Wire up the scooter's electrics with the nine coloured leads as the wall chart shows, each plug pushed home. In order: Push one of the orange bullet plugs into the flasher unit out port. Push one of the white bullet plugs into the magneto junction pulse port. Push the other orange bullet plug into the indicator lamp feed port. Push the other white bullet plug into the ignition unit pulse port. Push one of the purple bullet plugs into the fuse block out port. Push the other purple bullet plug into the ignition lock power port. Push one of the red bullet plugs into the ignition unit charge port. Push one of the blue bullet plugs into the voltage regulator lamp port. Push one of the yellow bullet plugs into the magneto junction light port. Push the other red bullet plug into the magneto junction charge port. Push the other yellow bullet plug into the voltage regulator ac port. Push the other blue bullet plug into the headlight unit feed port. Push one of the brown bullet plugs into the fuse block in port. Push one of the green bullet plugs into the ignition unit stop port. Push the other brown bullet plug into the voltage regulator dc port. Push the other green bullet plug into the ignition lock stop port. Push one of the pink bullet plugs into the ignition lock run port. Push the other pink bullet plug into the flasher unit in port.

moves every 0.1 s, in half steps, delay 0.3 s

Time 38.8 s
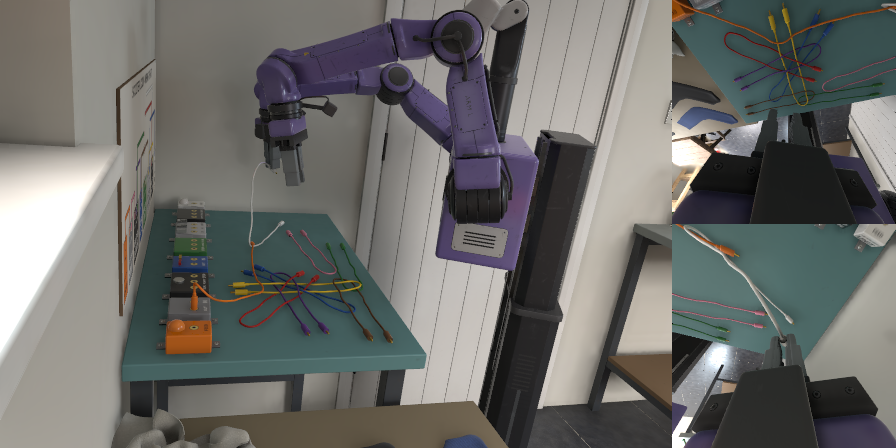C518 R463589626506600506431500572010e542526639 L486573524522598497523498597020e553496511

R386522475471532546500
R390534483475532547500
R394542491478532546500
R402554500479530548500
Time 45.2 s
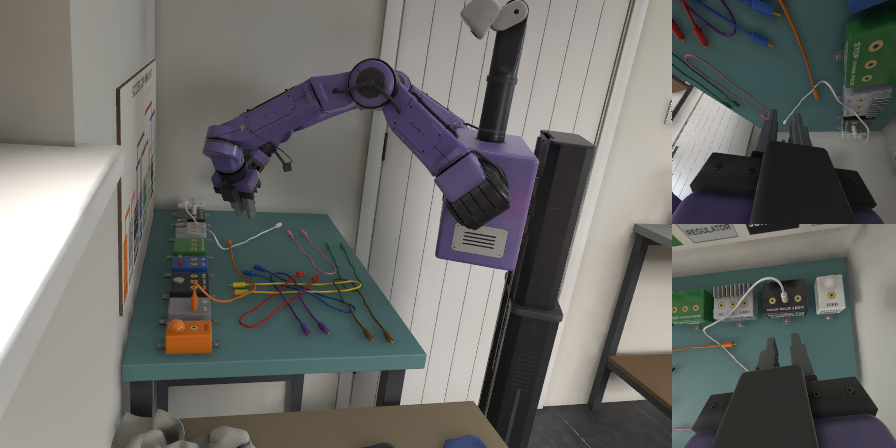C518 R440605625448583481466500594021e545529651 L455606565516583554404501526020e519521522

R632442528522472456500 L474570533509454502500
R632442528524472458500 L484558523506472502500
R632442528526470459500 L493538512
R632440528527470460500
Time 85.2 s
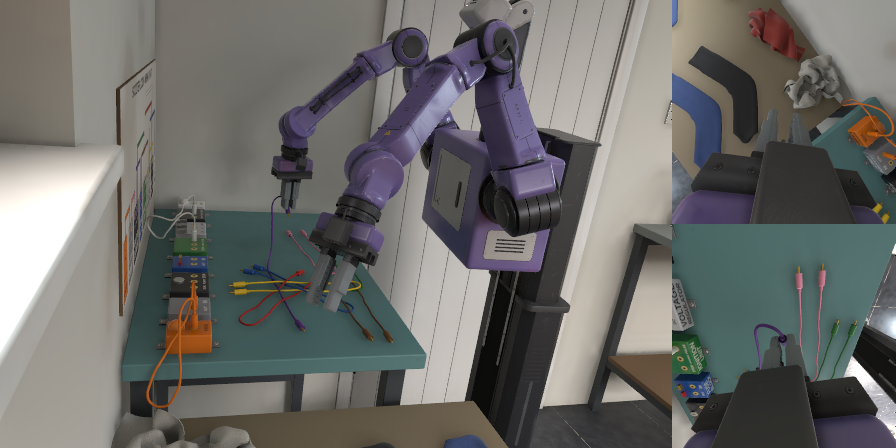C518 R478608599496600507589500545010e543501613 L502594429472584454415501553020e565499504

R444488622527500514500
R444480622526498513500
R443472618522498510500e480512515
R442466615518500510500e480512528
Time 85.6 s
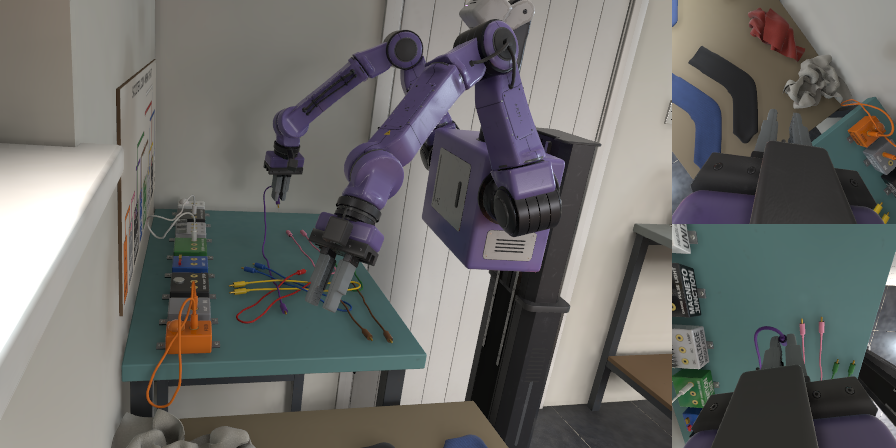C518 R470608618490597520589500545010e541502612 L502594429472584454415501553020e565499504

R445458610513500506500e482512542
R447454604509500505500
R455456587
R465464569
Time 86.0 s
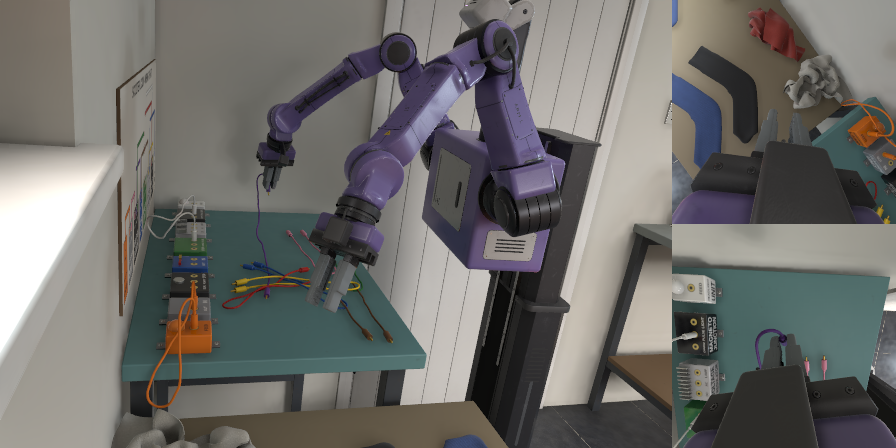C518 R461605636484594531589500545010e538504614 L502594429472584454415501553020e565499504

R478476544
R488486524
hold
hold
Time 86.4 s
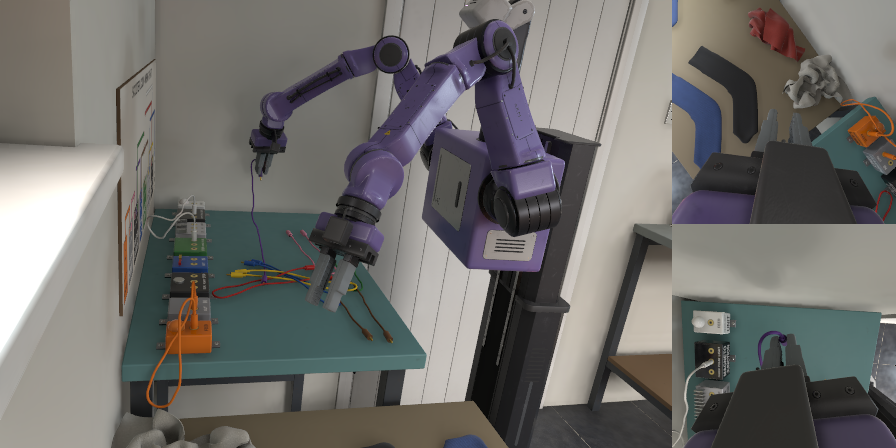C518 R454598651483592534589500546010e536506621 L502594429472584454415501553020e565499504

hold
hold
hold
R488484496500498500500
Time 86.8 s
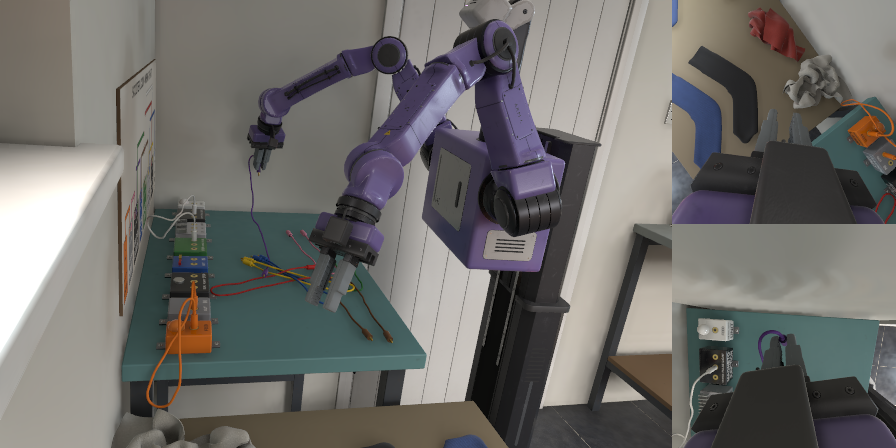C518 R452597654482592535589500546010e535507622 L502594429472584454415501553020e565499504

R475466493502496501500
R458446489503488503500
R446432487506480505500
R442422486508474506500
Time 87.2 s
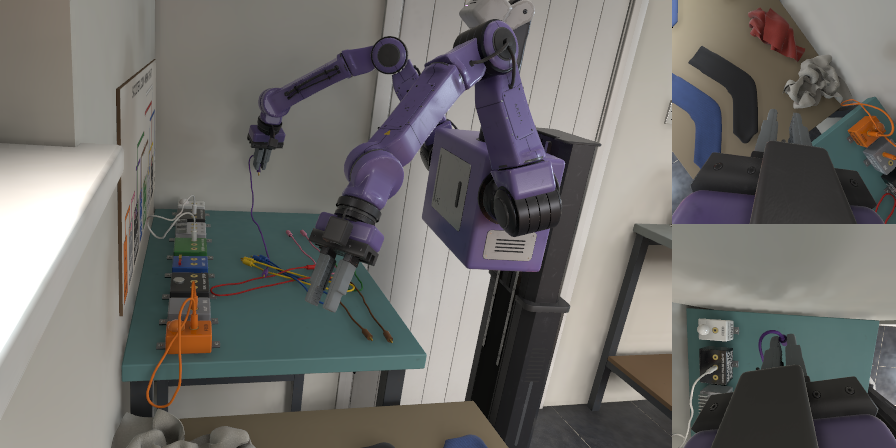C518 R452596654482592535589500546010e535507622 L502594429472584454415501553020e565499504

R442416486508470506500
R445412489508470506500
R448410488508468506500
R454408491508468506500e505500519
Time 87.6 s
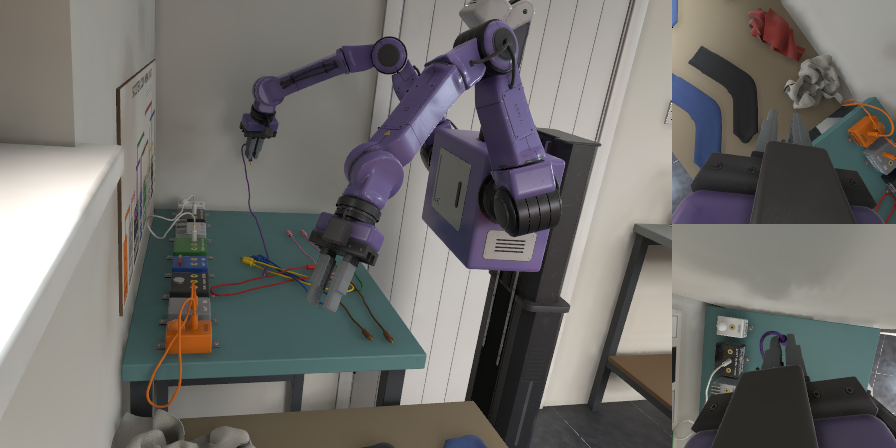C518 R445587652478591535585500553010e535507623 L502594429472584454415501553020e565499504

R456406490508468506500e508498522
R462404490508470509500e509498520
R466402491508470509500
R471402492508470509500
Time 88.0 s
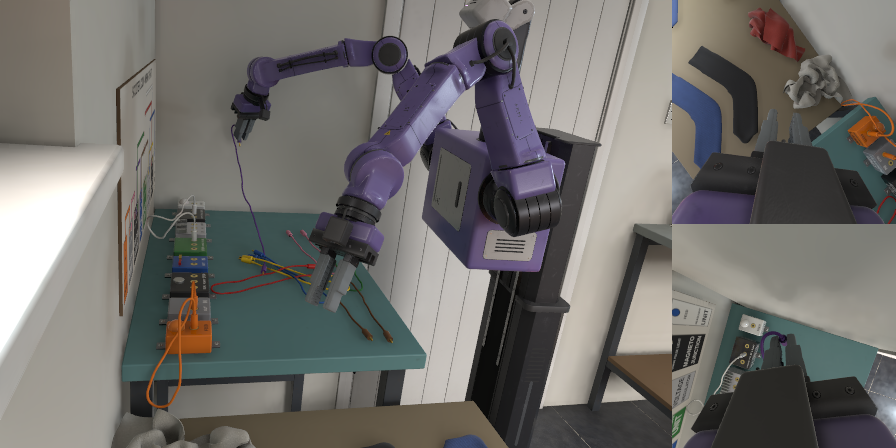C518 R437574650469589535575500566010e535507624 L502594429472584454415501553020e565499504

R474400491507468508500
R476400491505470509500
R479402494504472508500
R482412493502478507500
